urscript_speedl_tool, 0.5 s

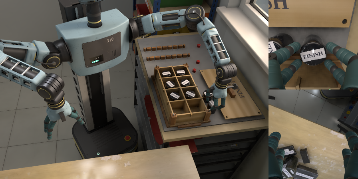R -262 774 535, 0 100 0, 85 0 53, 112, tips 19 -66 131, 19 66 131, -19 66 131, -19 -66 131. L 421 911 776, 0 100 0, 16 0 -99, 44, tips 19 30 131, 19 -30 131, -19 -30 131, -19 30 131. Base. Camera 980, 1 72 69, 100 -2 0

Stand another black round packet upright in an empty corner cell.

speedl(in_tool([0.000, 0.000, 0.000, 0.00, 0.00, 0.00]), a=5) # right
rq_move(0) # right
set_thumb([0.000, 0.000, 0.000]) # right
set_index([0.000, 0.000, 0.000]) # right
set_middle([0.000, 0.000, 0.000]) # right
set_ring([0.000, 0.000, 0.000]) # right
speedl(in_tool([0.001, 0.000, 0.001, 0.00, 0.00, 0.00]), a=5) # left
rq_move(177) # left
set_thumb([0.000, -0.012, 0.000]) # left
set_index([0.000, 0.010, 0.000]) # left
set_middle([0.000, 0.009, 0.000]) # left
set_ring([0.000, -0.010, 0.000]) # left
set_base([0.000, 0.000, 0.000])
